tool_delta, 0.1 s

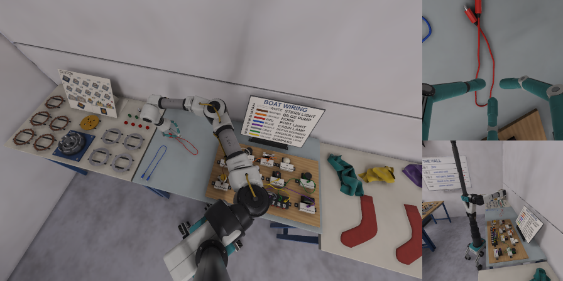R -221 982 554, 32 94 11, 88 -34 33, 24, tips 0 -18 200, 16 9 200, -16 9 199. Base. Camera 1105, 0 89 46, 100 0 0

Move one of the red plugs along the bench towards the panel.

R500500500500500500499t500500500i500500500m501500499 B527493552
